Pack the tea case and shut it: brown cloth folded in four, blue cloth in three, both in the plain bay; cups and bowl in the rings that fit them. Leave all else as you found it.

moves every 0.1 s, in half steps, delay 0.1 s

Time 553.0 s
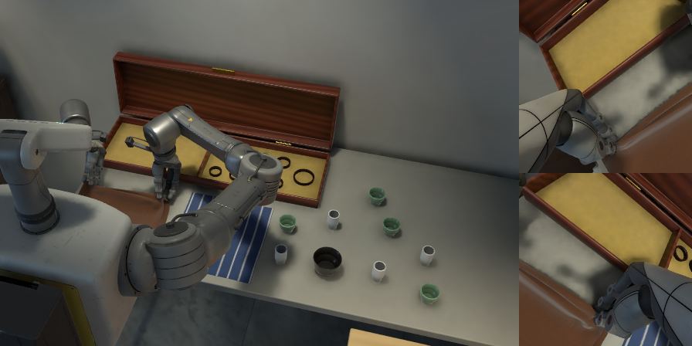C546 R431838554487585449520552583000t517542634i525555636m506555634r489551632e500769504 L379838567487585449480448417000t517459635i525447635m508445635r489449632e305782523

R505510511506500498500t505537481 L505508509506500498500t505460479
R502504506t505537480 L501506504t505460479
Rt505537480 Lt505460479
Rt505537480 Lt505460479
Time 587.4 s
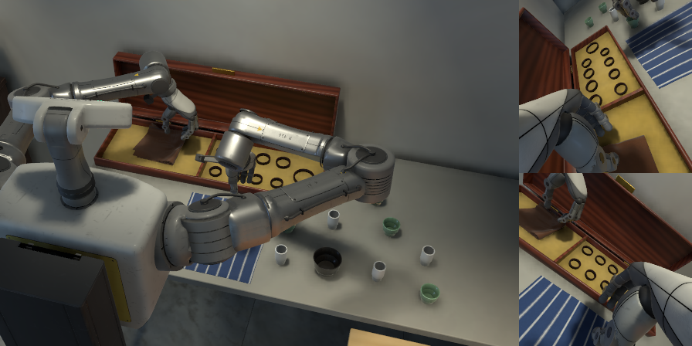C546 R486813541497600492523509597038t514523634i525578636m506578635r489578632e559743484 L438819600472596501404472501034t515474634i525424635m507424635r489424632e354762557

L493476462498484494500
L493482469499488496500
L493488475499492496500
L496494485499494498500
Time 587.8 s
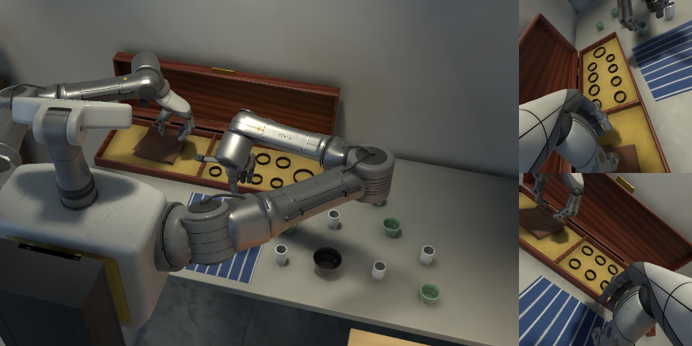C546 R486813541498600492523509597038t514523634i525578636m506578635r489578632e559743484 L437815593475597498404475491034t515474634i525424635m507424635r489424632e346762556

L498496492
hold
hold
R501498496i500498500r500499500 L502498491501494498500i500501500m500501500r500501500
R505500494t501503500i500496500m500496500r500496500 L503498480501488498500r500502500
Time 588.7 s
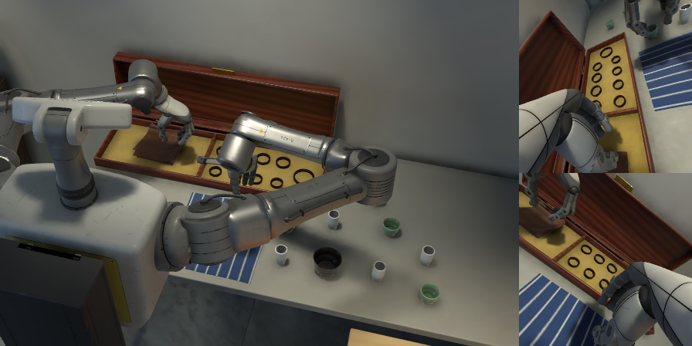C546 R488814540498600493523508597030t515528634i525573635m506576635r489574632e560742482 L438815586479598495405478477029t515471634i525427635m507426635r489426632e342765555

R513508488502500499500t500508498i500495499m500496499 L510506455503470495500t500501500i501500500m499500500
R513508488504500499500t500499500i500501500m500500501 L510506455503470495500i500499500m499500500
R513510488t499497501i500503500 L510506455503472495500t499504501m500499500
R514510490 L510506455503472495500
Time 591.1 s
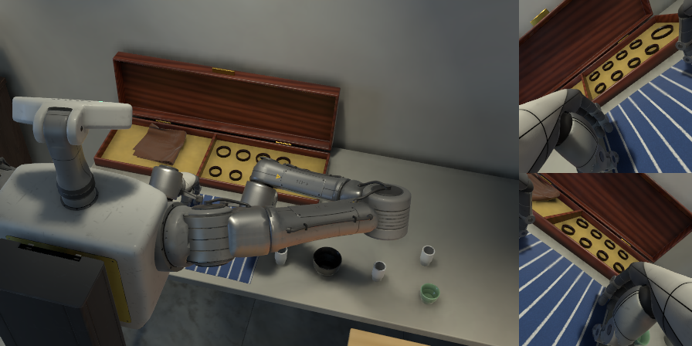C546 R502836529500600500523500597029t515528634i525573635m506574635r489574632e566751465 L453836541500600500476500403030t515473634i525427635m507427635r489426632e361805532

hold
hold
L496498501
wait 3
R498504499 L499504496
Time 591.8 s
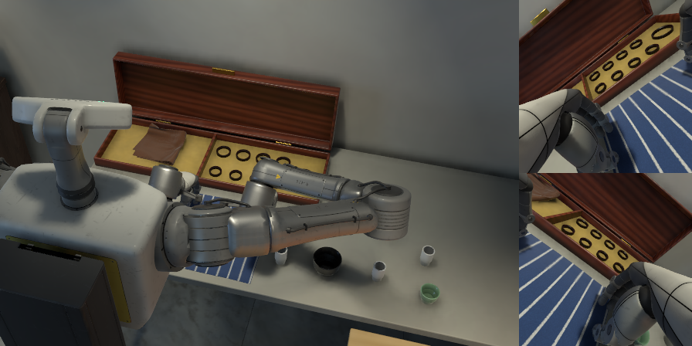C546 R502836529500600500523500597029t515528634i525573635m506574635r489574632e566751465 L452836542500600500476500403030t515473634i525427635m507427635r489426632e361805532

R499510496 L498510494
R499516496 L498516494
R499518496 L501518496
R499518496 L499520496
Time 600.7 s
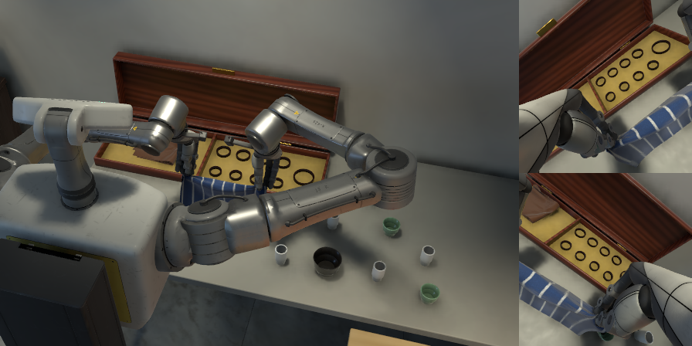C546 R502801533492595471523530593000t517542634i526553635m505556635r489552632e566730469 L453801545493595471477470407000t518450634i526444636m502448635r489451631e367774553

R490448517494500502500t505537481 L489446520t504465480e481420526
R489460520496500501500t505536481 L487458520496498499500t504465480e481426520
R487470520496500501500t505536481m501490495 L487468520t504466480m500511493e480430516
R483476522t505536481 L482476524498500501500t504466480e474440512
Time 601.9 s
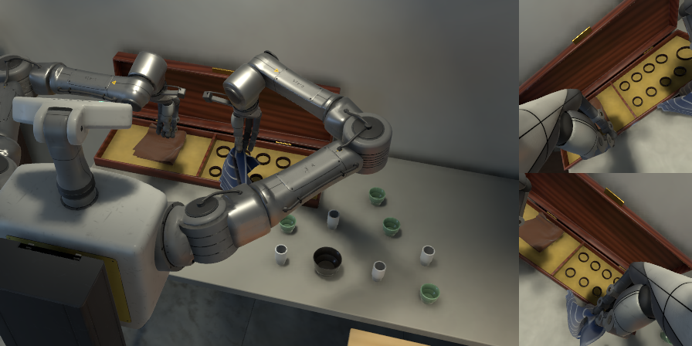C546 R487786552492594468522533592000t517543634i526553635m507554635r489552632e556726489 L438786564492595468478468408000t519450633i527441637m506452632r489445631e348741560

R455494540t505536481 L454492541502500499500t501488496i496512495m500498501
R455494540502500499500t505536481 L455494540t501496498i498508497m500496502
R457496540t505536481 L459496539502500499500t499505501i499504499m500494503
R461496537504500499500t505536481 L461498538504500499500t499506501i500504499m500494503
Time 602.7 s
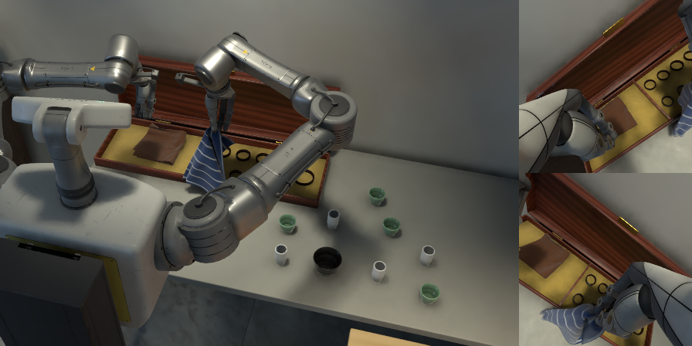C546 R470784570493596471523529593000t517543634i526553635m507554635r489552632e540727508 L421785581493596471477470407000t518451633i527442637m506451633r489445631e331740556

R465500537506500498500t505536481 L466498539t500501499i499504498
R465500537506500498500t505536481 L466500539504500499500
R466500539t505536481 L466502539504500499500t500501500e483512492
R466500539506500500500t505536481 L465500537506500500500i499503499e481514491
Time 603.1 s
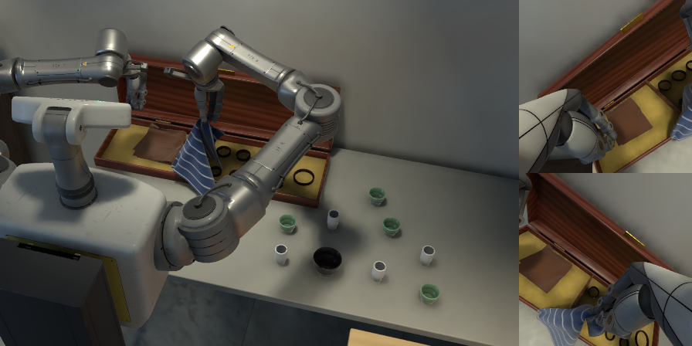C546 R463785578494596474523526594000t517543634i526553635m507554635r489552632e532727515 L413785591494596474477473406000t519451632i527442636m506450633r489445631e325740554

R466500539t505536481e458500527 L468500539506500500500
R469500538506500498500t505536481 L469500538506500498500
R471500538506500498500t505536481 L469500538
R471502538506500500500t505536481 L471502538504500499500
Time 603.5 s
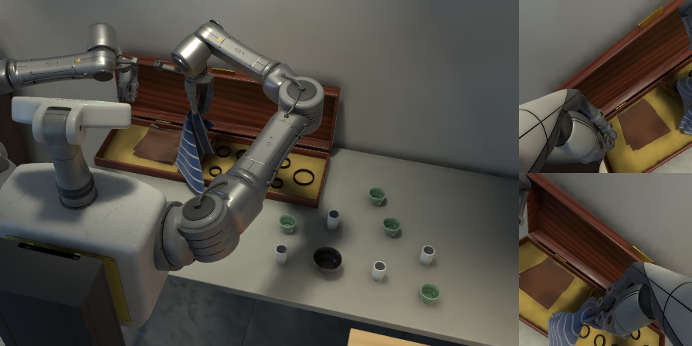C546 R455785589495597477523523595000t517543634i526553635m507554635r489552632e521727522 L405786601495597477477477405000t519451632i527442636m506450633r489445631e320742552

R473504537506500500500t505536481 L474504539506500500500
R477508536508500498500t505536481 L478508538508500500500t500502500m499496502
R479512535510500497500t505536481 L479512533508500498500
R482516530510500499500t505536481 L482516530508500498500
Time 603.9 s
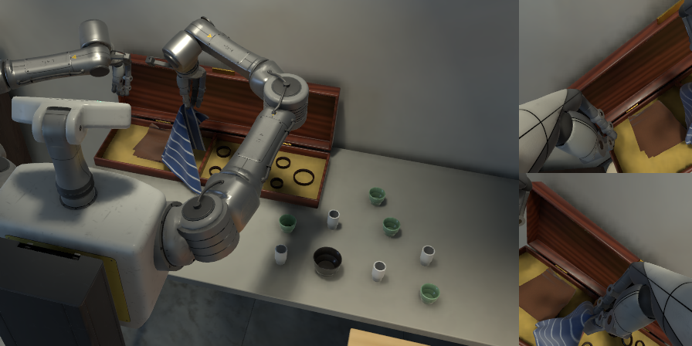C546 R450787598496598482523518595000t517543634i526553635m507554635r489552632e513728526 L400788609496598481477481405000t518452632i526442636m505447634r489445631e318743551

R485518525508500500500t505536481 L485518525508500498500m500498501
R491516519t505536481 L491516519508500498500
R495512512504500499500t505536481 L495512512m501500500
Rt505536481 L497504505
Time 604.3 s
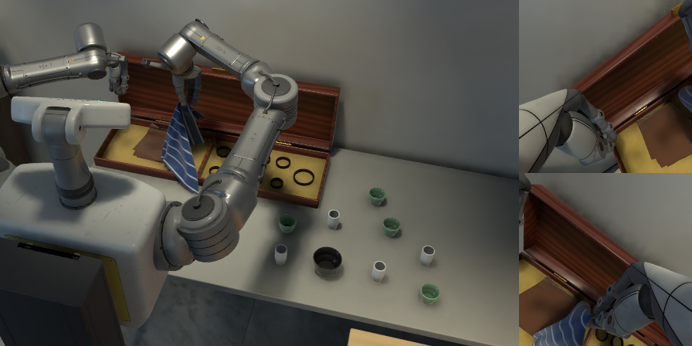C546 R447791602497599485523515596000t517543634i526553635m507554635r489552632e509730527 L398791614497599485476485404000t518453632i526443636m505446635r489445631e317745550

R499500498t505536481
Rt505536481 Lt500499500
R501498498t505536481
Rt505536481 Lm500501500
Rt505536481
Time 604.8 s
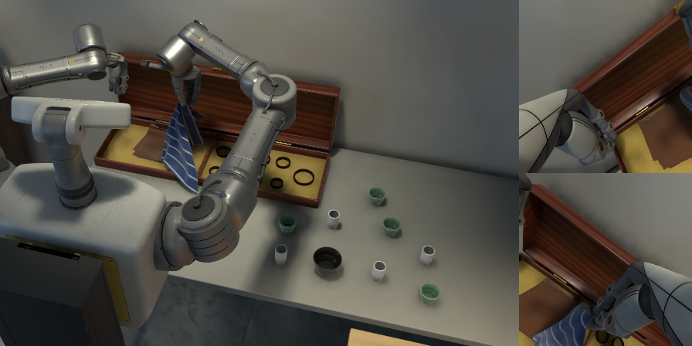C546 R447792603497599486523514596000t517543634i526553635m507554635r489552632e509730527 L397792615497599486476486404000t518453632i526443636m506446635r489445631e316746550

R503498497t505536481 L503498497
R505498494t505536481 L505498494
Rt505536481
Rt505536481
Rt505536481
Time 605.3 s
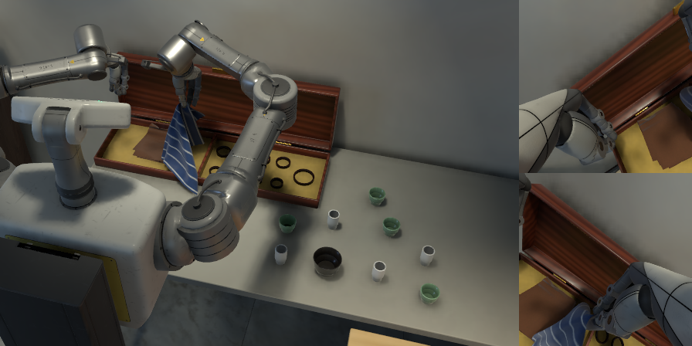C546 R447792603497599486523514596000t517543634i526553635m507554635r489552632e509730527 L398792615497599486476486404000t518453632i526443636m506446635r489445632e317746550

Rt505536481
Rt505536481
Rt505536481
R500490494t505536481 L500494494t500502500i500499500m500498500r500498500
R499480488t505536481 L497488488t498514502i501489502m501491501r500487501
R494466479498500501500t505536481 L492482481498500501500t496526501i500477501m501478502r500475501
R492456471496500501500t505536481 L488478472496500501500t495528501i500478501m500477500r500480500
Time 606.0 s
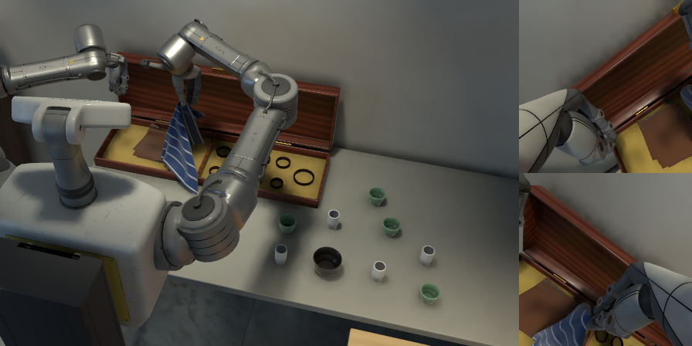C546 R447790602497599486523514596000t517543634i526553635m507554635r489552632e509729527 L397791614497599486476486404000t518456633i527441636m506444636r489441632e316745549

R492452467494500502500t505536481 L484478467495500504500t497518500i499481500m500484499r500490499
R491454461494500502500t505536481 L483478463494500502500i499491499m500489499r500493499
R490460457492500502500t505536481 L484482461494500502500
R489468455492500502500t505536481 L483488457492500502500i499500499m500496500r500495500
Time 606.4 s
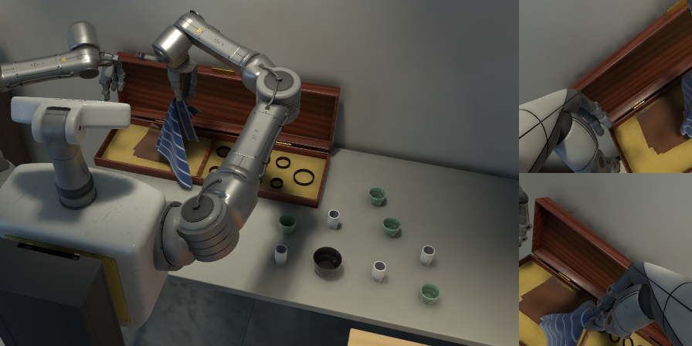C546 R445781595496598483523518596000t517543634i526553635m507554635r489552632e511724526 L394787608496598483477482404047t513482634i526416637m506421636r489422632e312742547

R490474451492500502500t505536481 L482494453492500502500i499501499
R491480448492500502500t505536481 L479496448492500502500t500499500e472486481
R490484445492500502500t505536481 L477498442494500502500
R491484442492500500500t505536481 L478498438494500502500
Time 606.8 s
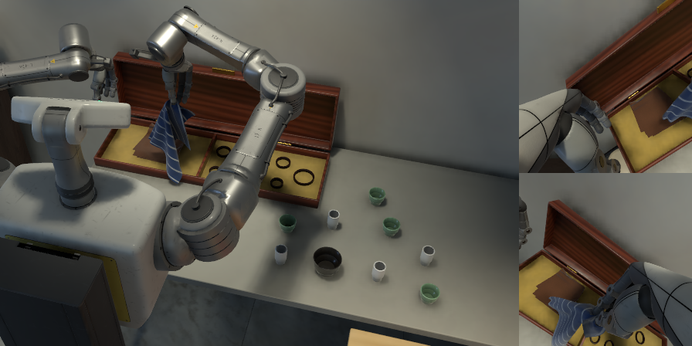C546 R442775584494597477523523595000t517543634i526553635m507554635r489552632e514720524 L389785597495597478477477405049t513482634i525417636m506417636r489417632e304739542

R492486438490500501500t505536481e511504495 L477498436492500502500
R492488438490500503500t505536481 L477496436492500502500
R492492438490500503500t505536481 L480498439492500502500
R492492438492500502500t505536481 L483498442492500502500
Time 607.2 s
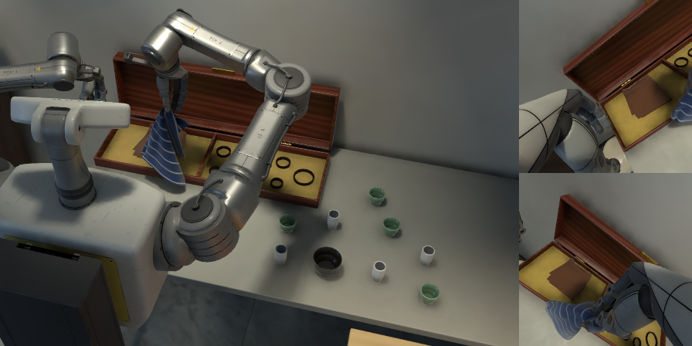C546 R440773573493596472522529593000t517543634i526553635m507554635r489552632e516720523 L384786585494596474477474406049t513482634i525417636m506417636r489417632e299737538

R490494436492500502500t505536481 L485498448494500502500
R490496436492500500500t505536481 L488498453494500502500
R490498438492500500500t505536481 L492500459494500502500
R491500440494500502500t505536481 L493502462494500502500
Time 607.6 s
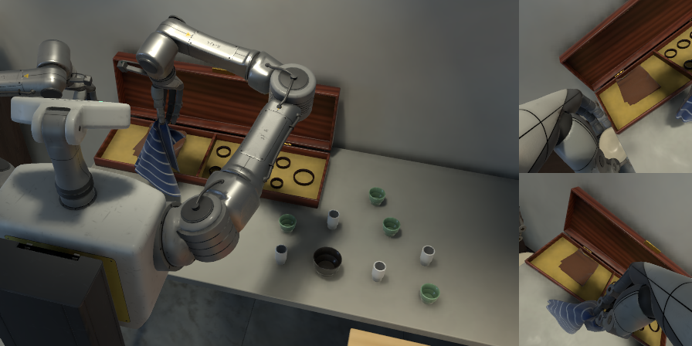C546 R437772558492594467522534591000t517543634i526553635m507554635r489552632e518719522 L380786573493595470478469408049t513482634i525417636m506417636r489417632e293735533

R493502440494500502500t505536481 L494504464494500502500
R495502439494500502500t505536481 L494506464
R493502440494500502500t505536481 L494510466496500501500
R492504438492500502500t505536481 L495512470496500501500
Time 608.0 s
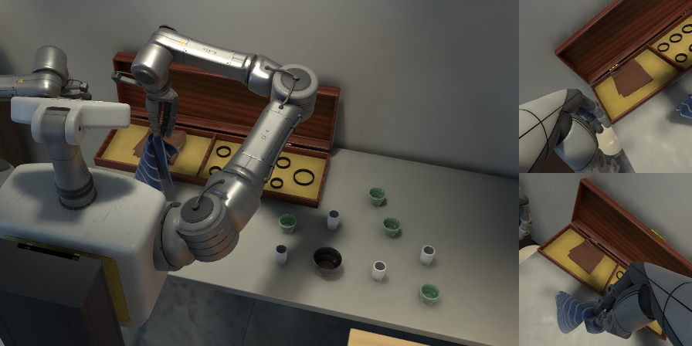C546 R435772545491593464522537590000t517543634i526553635m507554635r489552632e519719521 L378787565492594467478466409049t513482634i525417636m506417636r489417632e291734530

R493506442t505536481 L495510476496500501500
R494506452494500500500t505536481 L496510480496500501500
R496504459t505536481 L499508484496500501500
R497504470t505536481 L501506489
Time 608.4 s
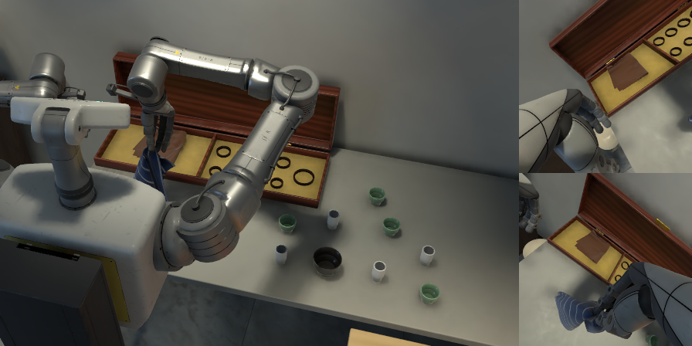C546 R434774535490591461522541589000t517543634i526553635m507554635r489552632e519720522 L377789561492593465478464409049t513482634i525417636m506417636r489417632e290734529

R498502480498500501500t505536481 L500502494
R501500489t505536481 L501500496
Rt505536481
Rt505536481
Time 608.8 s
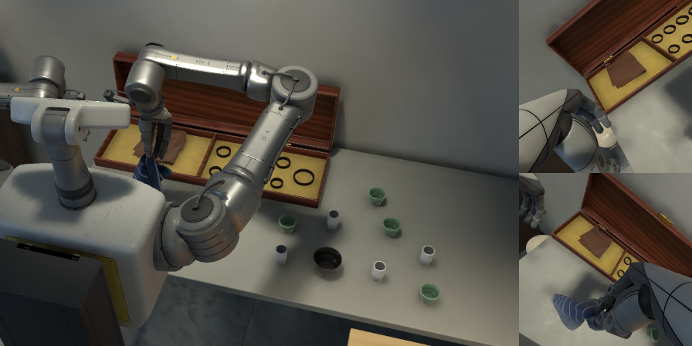C546 R433774531490591459522542588000t517543634i526553635m507554635r489552632e519720522 L377791560491593464478463410049t513482634i525417636m506417636r489417632e289735529

Rt505536481
Rt505536481
Rt505536481
Rt505536481
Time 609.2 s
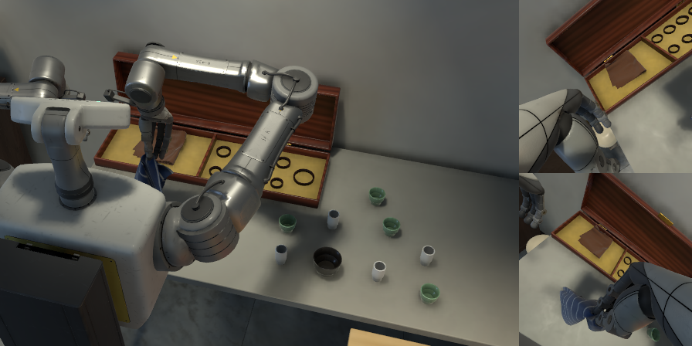C546 R433774531490591459522542588000t517543634i526553635m507554635r489552632e519720522 L377791560491593464478463410049t513482634i525417636m506417636r489417632e290735529

Rt505536481
Rt505536481
Rt505536481
Rt505536481
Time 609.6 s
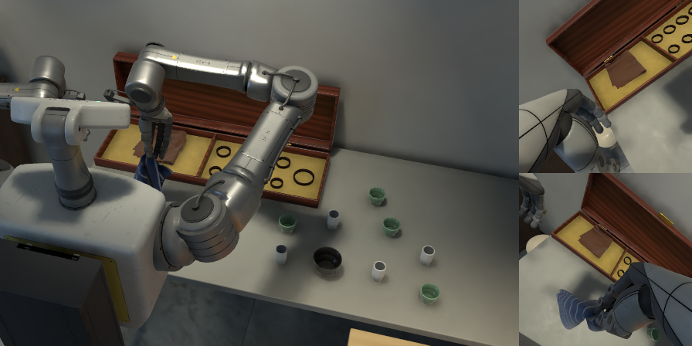C546 R433774531490591459522542588000t517543634i526553635m507554635r489552632e519720522 L377791560491593464478463410049t513482634i525417636m506417636r489417632e290735529

Rt505536481
Rt505536481
Rt505536481
Rt505536481
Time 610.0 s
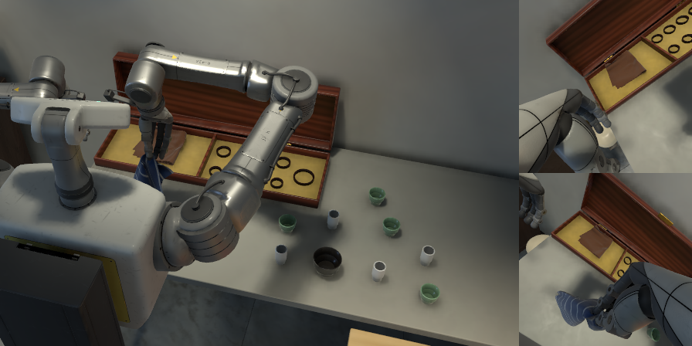C546 R433774531490591459522542588000t517543634i526553635m507554635r489552632e519720522 L377791560491593464478463410049t513482634i525417636m506417636r489417632e290735529

Rt505536481
Rt505536481
Rt505536481
Rt505536481
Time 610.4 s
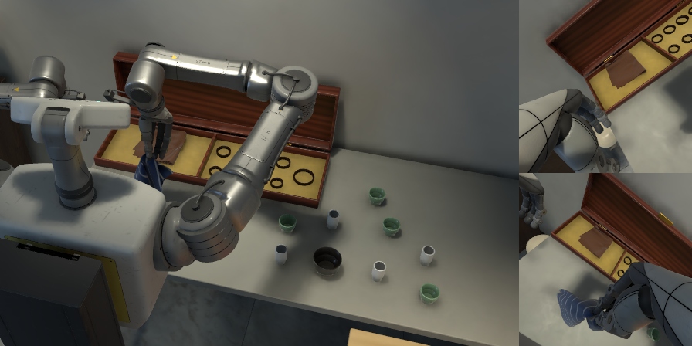C546 R433774531490591459522542588000t517543634i526553635m507554635r489552632e519720522 L377791560491593464478463410049t513482634i525417636m506417636r489417632e290735529

Rt505536481
Rt505536481
Rt505536481
Rt505536481
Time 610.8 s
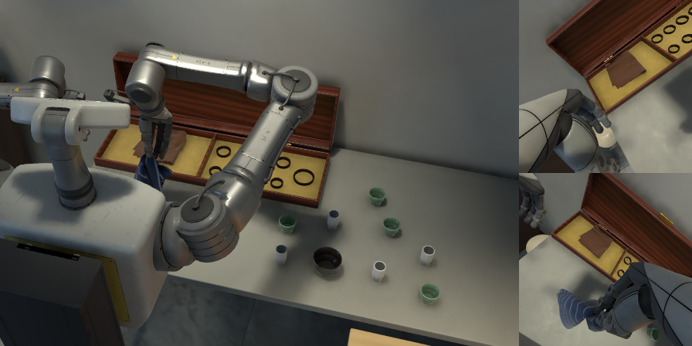C546 R433774531490591459522542588000t517543634i526553635m507554635r489552632e519720522 L377791560491593464478463410049t513482634i525417636m506417636r489417632e290735529

Rt505536481
Rt505536481
Rt505536481
Rt505536481
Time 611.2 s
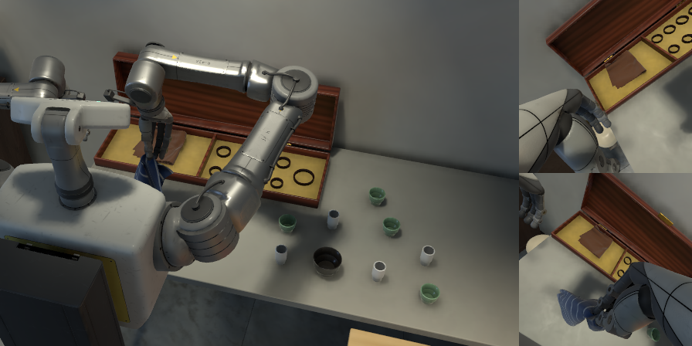C546 R433774531490591459522542588000t517543634i526553635m507554635r489552632e519720522 L377791560491593464478463410049t513482634i525417636m506417636r489417632e290735529

Rt505536481
Rt505536481
Rt505536481
Rt505536481
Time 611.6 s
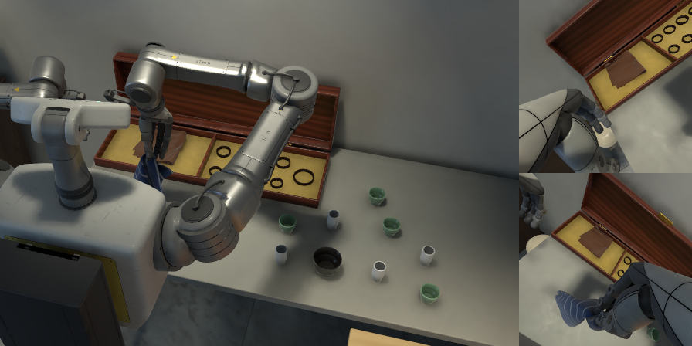C546 R433774531490591459522542588000t517543634i526553635m507554635r489552632e519720522 L377791560491593464478463410049t513482634i525417636m506417636r489417632e290735529

Rt505536481
Rt505536481
Rt505536481
Rt505536481
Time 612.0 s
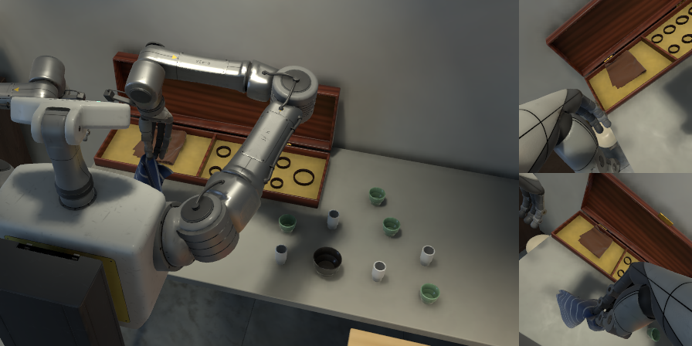C546 R433774531490591459522542588000t517543634i526553635m507554635r489552632e519720522 L377791560491593464478463410049t513482634i525417636m506417636r489417632e290735529

Rt505536481
Rt505536481
Rt505536481
Rt505536481
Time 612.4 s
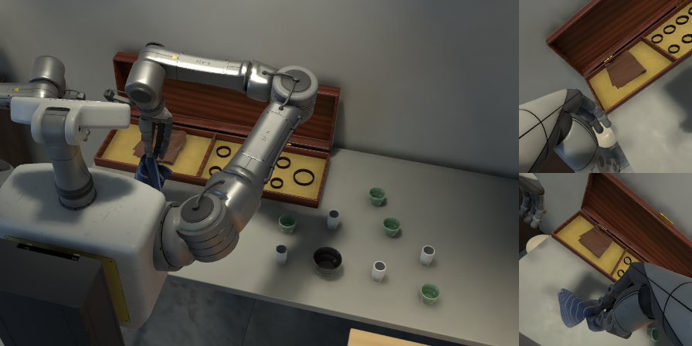C546 R433774531490591459522542588000t517543634i526553635m507554635r489552632e519720522 L377791560491593464478463410049t513482634i525417636m506417636r489417632e290735529

Rt505536481
Rt505536481
Rt505536481
Rt505536481
Rt505536481
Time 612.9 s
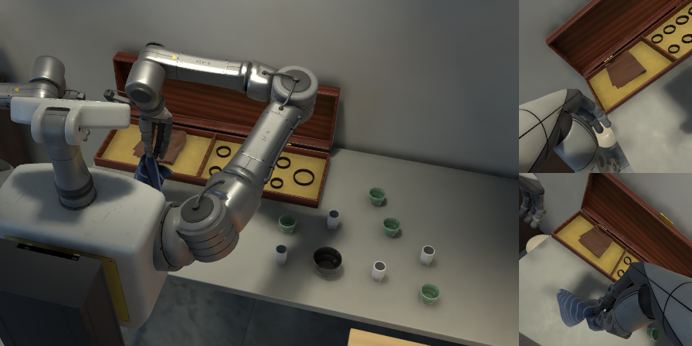C546 R433774531490591459522542588000t517543634i526553635m507554635r489552632e519720522 L377791560491593464478463410049t513482634i525417636m506417636r489417632e290735529

Rt505536481
Rt505536481
Rt505536481
Rt505536481
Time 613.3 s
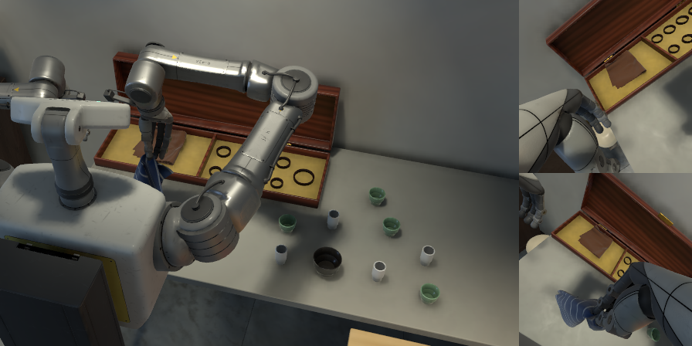C546 R433774531490591459522542588000t517543634i526553635m507554635r489552632e519720522 L377791560491593464478463410049t513482634i525417636m506417636r489417632e290735529

Rt505536481
Rt505536481
Rt505536481 Le505484503
Rt505536481 Le500460500
Rt505536481 Le506444500
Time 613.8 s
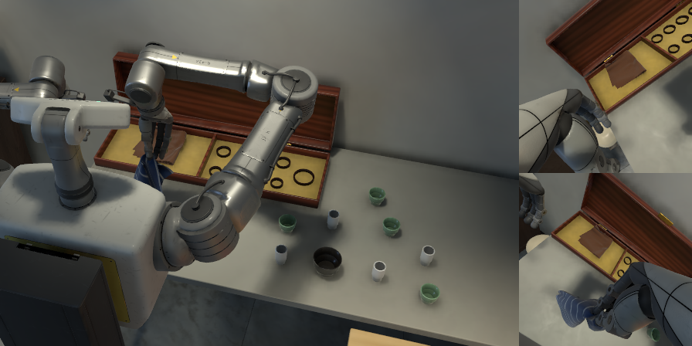C546 R433774531490591459522542588000t517543634i526553635m507554635r489552632e519720522 L377791560491593464478463410049t513482634i525417636m506417636r489417632e290733529

Rt505536481 L501496498500500500500e504444499
Rt505536481 Le508448500
Rt505536481 Le508452500
Rt505536481 Le510452499
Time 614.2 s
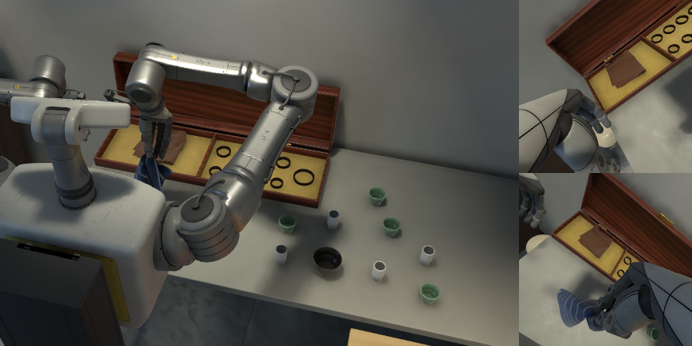C546 R433774531490591459522542588000t517543634i526553635m507554635r489552632e519720522 L377790560491593464478462410049t513482634i525417636m506417636r489417632e291722528

Rt505536481 Le513452500
Rt505536481 Le515452500
Rt505536481 Le517454501
Rt505536481 L503498495499500498500t500502500i500498500m500497500r500497500e512464499
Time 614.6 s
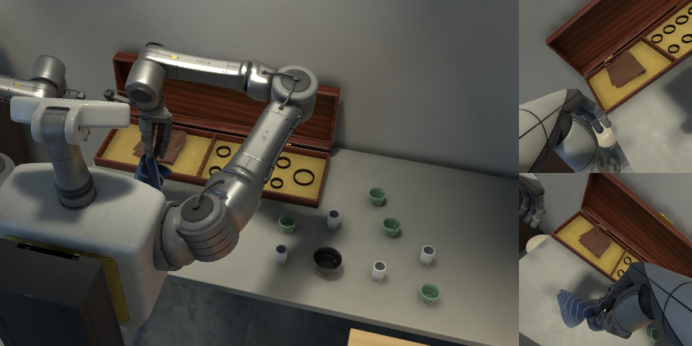C546 R433774531490591459522542588000t517543634i526553635m507554635r489552632e519720522 L377790560491593463478462410049t513482634i525417636m506417636r489417632e293711528

Rt505536481 L502498493500500492500t499506500i500494500m500494500r500493500e497484490
Rt505536481 L501502489500498487500t499509500i500491500m500491500r500491500e485498484
Rt505536481 L502504487501498483500r500493500e486488479
Rt505536481 L508508485502498479500e502452479
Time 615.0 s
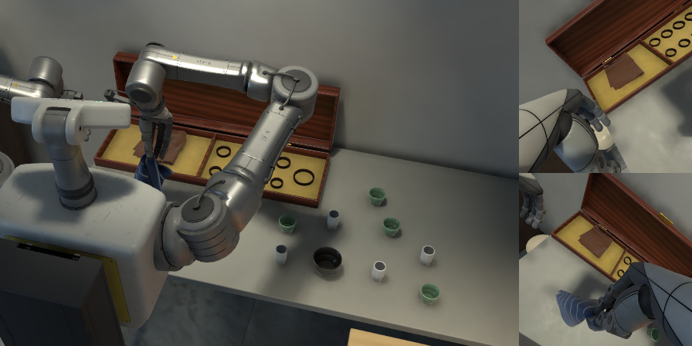C546 R433774531490591459522542588000t517543634i526553635m507554635r489552632e519720522 L378791559496593463477463410059t512487634i525412636m506412636r489411632e292707525

Rt505536481 L511506486502498479500e524420483
Rt505536481 L506502486501496483500e533416486
Rt505536481 L502504487500496485500e528436490
Rt505536481 L502508487499498482500e508474491
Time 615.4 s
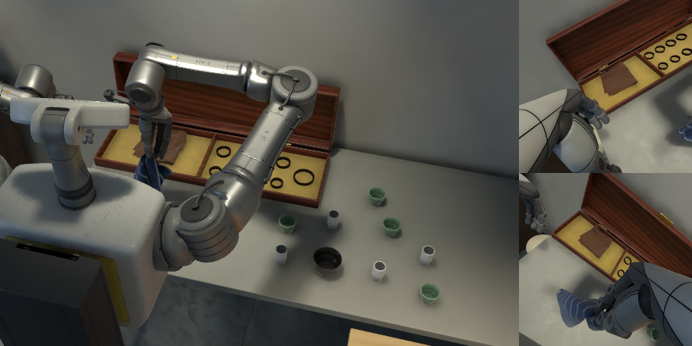C546 R433774531490591459522542588000t517543634i526553635m507554635r489552632e519720522 L380792556512593465473469409067t512491634i525408636m506408636r489407632e296690520

Rt505536481 L506514484497498476500e485512492
Rt505536481 L510516483498496473500e472536491
Rt505536481 L513516480502494472500e470544490
Rt505536481 L516514477502496472500e468550489
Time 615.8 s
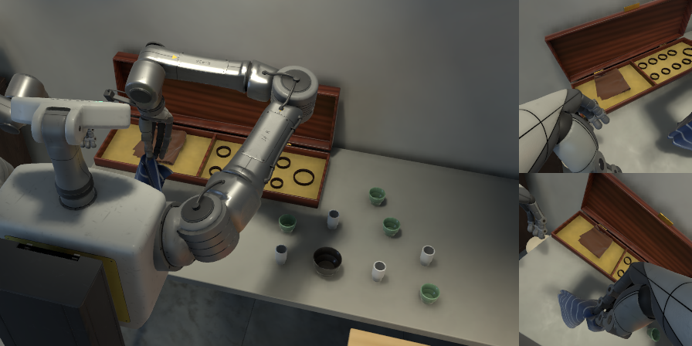C546 R433774531490591459522542588000t517543634i526553635m507554635r489552632e519720522 L382795554528589464470473409067t512491634i525408636m506408636r489407632e291695517

Rt505536481 L517516474500496473500
Rt505536481 L518518476500496473500
Rt505536481 L517518480500496473500
Rt505536481 L518518482500496473500
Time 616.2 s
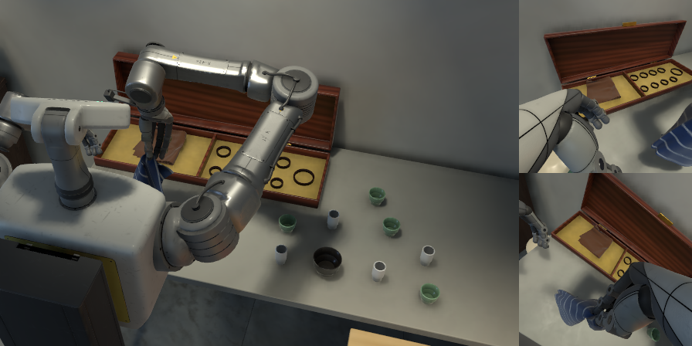C546 R433774531490591459522542588000t517543634i526553635m507554635r489552632e519720522 L386798549544583466467479408067t512491634i525408636m506408636r489407632e285705515

Rt505536481 L519518480500496473500
Rt505536481 L521520479500498473500
Rt505536481 L522520481500500473500
Rt505536481 L524522483498500473500
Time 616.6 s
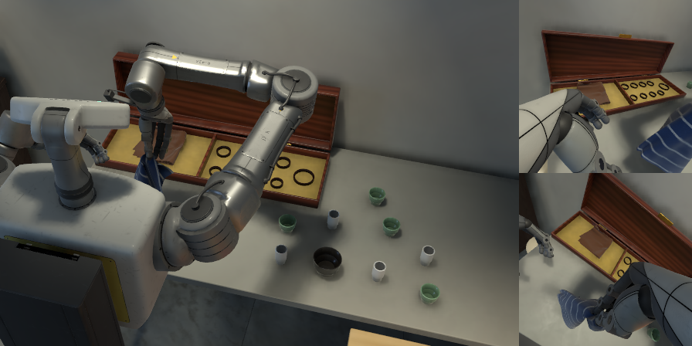C546 R433774531490591459522542588000t517543634i526553635m507554635r489552632e519720522 L391802546559573467466486407067t512491634i525408636m506408636r489407632e279721513

Rt505536481 L526524482498500473500
Rt505536481 L530526481498502473500
Rt505536481 L534528480500502473500
Rt505536481 L536528479500500473500
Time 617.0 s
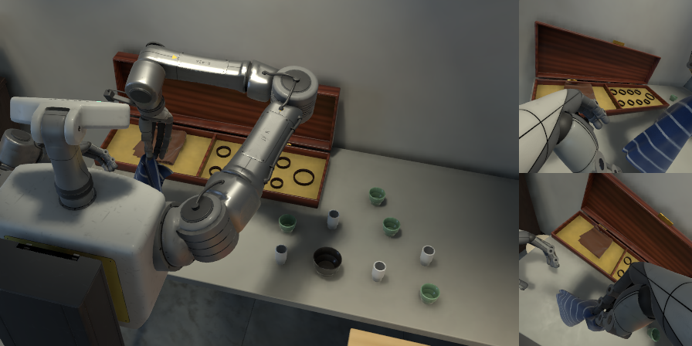C546 R433774531490591459522542588000t517543634i526553635m507554635r489552632e519720522 L396807542571561465462492408067t512491634i525408636m506408636r489407632e275743508

Rt505536481 L532526480499500475500
Rt505536481 L527522484498500480500
Rt505536481 L521516488500500485500
Rt505536481 L514510492499500490500
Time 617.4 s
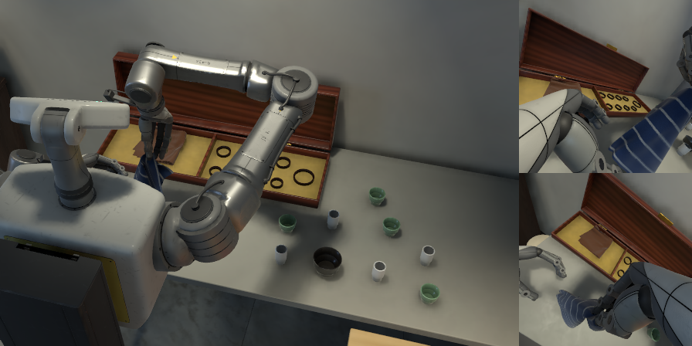C546 R433774531490591459522542588000t517543634i526553635m507554635r489552632e519720522 L404812538581546464460499408067t512491634i525408636m506408636r489407632e276771497

Rt505536481 L507504496
Rt505536481 L503500497
Rt505536481
Rt505536481
Rt505536481 L505500496t501496500i500502500m500503500r500503500
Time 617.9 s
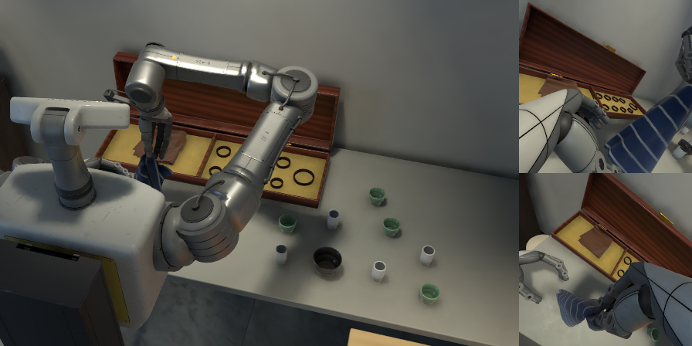C546 R433774531490591459522542588000t517543634i526553635m507554635r489552632e519720522 L405813537583543464460500408067t512491634i525408636m506408636r489407632e277774496

Rt505536481 L513502494t501494500i500504500m500505500r500505500
Rt505536481 L521506492t501494500m500505500
Rt505536481 L527508492t501495500i500504500m500505500r500505500
Rt505536481 L533510490t501496500i500505500m500505500r500505500
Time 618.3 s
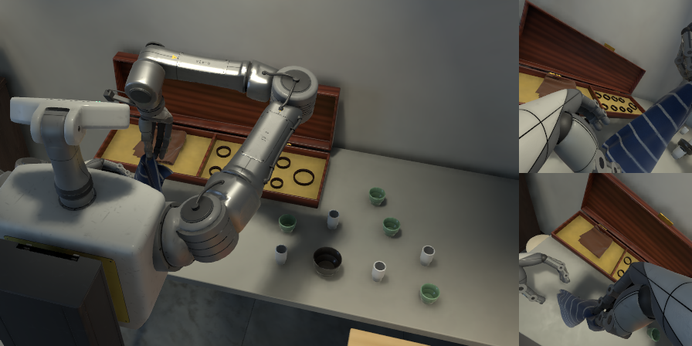C546 R433774531490591459522542588000t517543634i526553635m507554635r489552632e519720522 L407814537583543464460499408058t513486634i525411636m506412636r489411632e278776497

Rt505536481 L531510491t501496500i500505500m500506500r500505500
Rt505536481 L526510490i500505500m500506500r500505500
Rt505536481 L521508492t501497501i500505500m500506500r500505500
Rt505536481 L515504494t501497501i500506500m500506500r500505500
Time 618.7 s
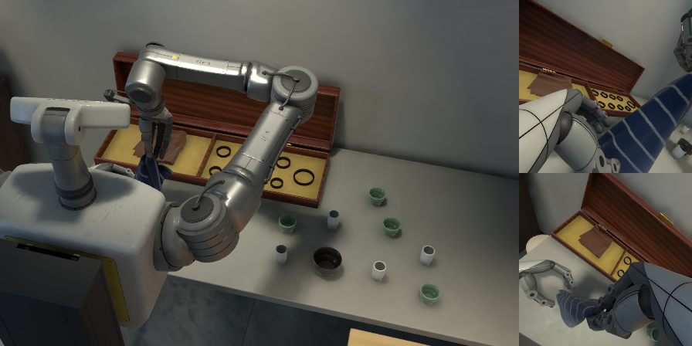C546 R433774531490591459522542588000t517543634i526553635m507554635r489552632e519720522 L413817535583543464460499408048t513481634i525416636m506418636r489417632e282780501

Rt505536481 Lt501496500i500506500m500506500r500506500
Rt505536481 Lt501495500i500506500m500506500r500506500
Rt505536481 Lt501494500i500506500m500506500r500506500
Rt505536481 Li500506500m500506500r500506500
